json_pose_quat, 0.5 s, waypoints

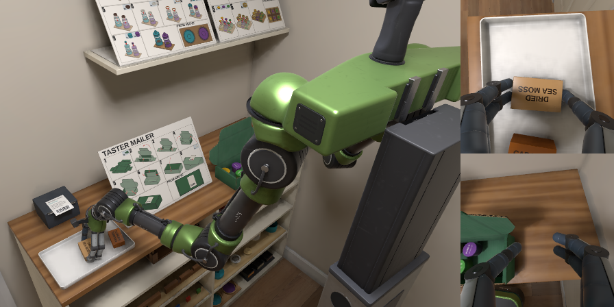R 692 -381 1013, 57 10 -82, 18 -98 0, 49, tips 0 -34 146, 12 33 147, -12 33 146. L 559 542 885, -1 37 -93, 100 1 -1, 74, tips 0 46 145, 12 -45 146, -12 -45 147. Base. Camera -342 670 1845, 65 -51 -56, -58 -81 6
{"right": {"position": [0.692, -0.381, 1.013], "rotation": [0.026, -0.950, -0.084, -0.300], "gripper": 0.049, "thumb": [0.000, -0.034, 0.146], "index": [0.012, 0.033, 0.147], "middle": [-0.012, 0.033, 0.146]}, "left": {"position": [0.559, 0.542, 0.885], "rotation": [0.138, -0.690, -0.699, -0.132], "gripper": 0.074, "thumb": [0.000, 0.046, 0.145], "index": [0.012, -0.045, 0.146], "middle": [-0.012, -0.045, 0.147]}, "base": [0.000, 0.000, 0.000]}

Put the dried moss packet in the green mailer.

{"right": {"rotation": [0.025, -0.950, -0.088, -0.300], "gripper": 0.050}, "left": {"position": [0.559, 0.542, 0.931], "rotation": [0.137, -0.689, -0.699, -0.135], "gripper": 0.054, "thumb": [0.000, 0.026, 0.143], "index": [0.012, -0.030, 0.145], "middle": [-0.012, -0.030, 0.146]}}
